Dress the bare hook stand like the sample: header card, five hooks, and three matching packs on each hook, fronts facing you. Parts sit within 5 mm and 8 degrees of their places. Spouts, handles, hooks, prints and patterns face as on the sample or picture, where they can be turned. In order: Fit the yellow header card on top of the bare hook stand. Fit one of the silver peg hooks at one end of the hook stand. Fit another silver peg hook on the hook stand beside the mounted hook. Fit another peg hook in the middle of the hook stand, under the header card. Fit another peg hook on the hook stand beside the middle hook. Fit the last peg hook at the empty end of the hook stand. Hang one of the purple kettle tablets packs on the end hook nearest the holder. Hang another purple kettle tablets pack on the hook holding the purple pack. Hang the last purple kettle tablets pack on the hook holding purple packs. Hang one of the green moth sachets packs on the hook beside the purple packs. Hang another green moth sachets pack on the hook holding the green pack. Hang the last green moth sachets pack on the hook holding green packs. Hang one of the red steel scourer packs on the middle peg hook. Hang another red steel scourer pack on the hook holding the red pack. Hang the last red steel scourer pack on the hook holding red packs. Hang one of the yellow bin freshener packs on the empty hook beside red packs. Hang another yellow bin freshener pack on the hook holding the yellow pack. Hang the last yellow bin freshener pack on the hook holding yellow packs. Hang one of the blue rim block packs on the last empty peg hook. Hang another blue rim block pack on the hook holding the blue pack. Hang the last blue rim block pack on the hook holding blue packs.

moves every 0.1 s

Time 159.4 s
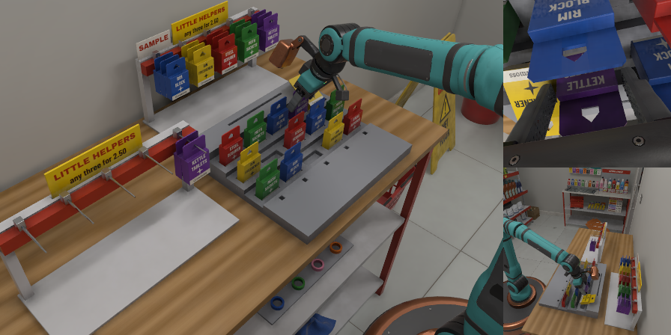C542 R540691524469591528434500425069

hold
hold
R500498499500500500497
hold
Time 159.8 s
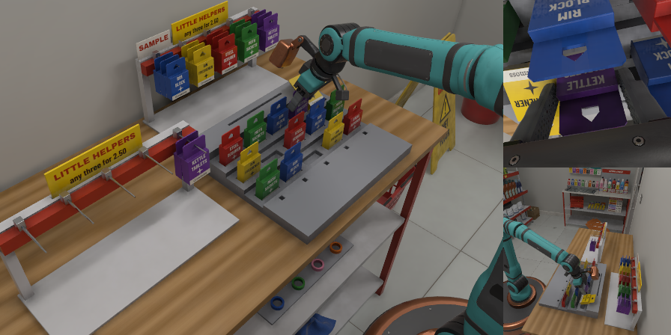C542 R540691524469591528434500425063

R500499499500500500497
hold
R501499499500500500497
hold
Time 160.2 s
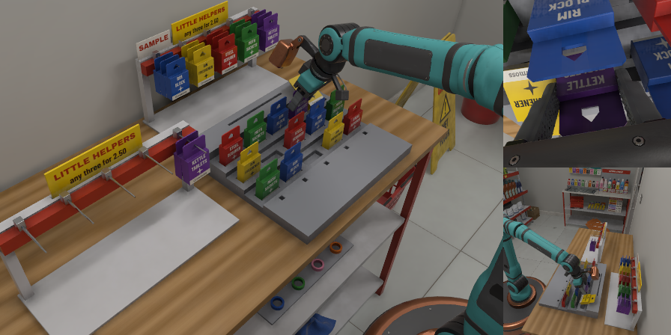C542 R540691524469591528434500425058

R501498499500500500497
hold
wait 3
R500491498
R500481498
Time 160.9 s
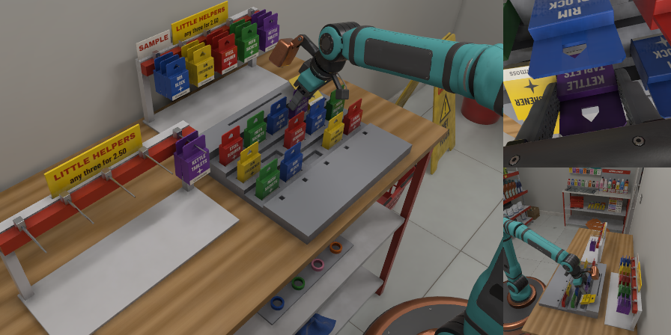C542 R540690524469591528434500425057

R500466498
R500454499
R499443498
R498439495
